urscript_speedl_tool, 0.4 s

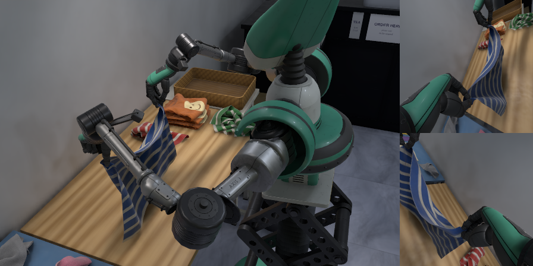R -154 656 1202, 0 100 0, -100 0 -6, 0, tips 16 44 124, 22 55 126, 4 51 124, -12 47 122, -27 49 109. L -274 657 878, 0 100 0, 38 0 -93, 0, tips 16 -41 123, 17 -56 124, 7 -45 63, -10 -43 56, -22 -42 51. Base. Camera 978, -1 55 84, 100 3 0

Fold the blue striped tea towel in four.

speedl(in_tool([-0.038, 0.026, 0.001, 0.00, 0.00, 0.26]), a=5) # right
rq_move(255) # right
set_thumb([0.000, 0.000, 0.000]) # right
set_index([0.000, 0.000, 0.000]) # right
set_middle([0.000, 0.000, 0.000]) # right
set_ring([0.000, 0.000, 0.000]) # right
set_little([0.000, 0.000, 0.000]) # right
speedl(in_tool([-0.027, -0.030, 0.000, 0.00, 0.00, 0.45]), a=5) # left
rq_move(255) # left
set_thumb([0.000, 0.000, 0.000]) # left
set_index([0.000, 0.000, 0.000]) # left
set_middle([0.000, 0.000, 0.000]) # left
set_ring([0.000, 0.000, 0.000]) # left
set_little([0.000, 0.000, 0.000]) # left
set_base([0.000, 0.000, 0.000])
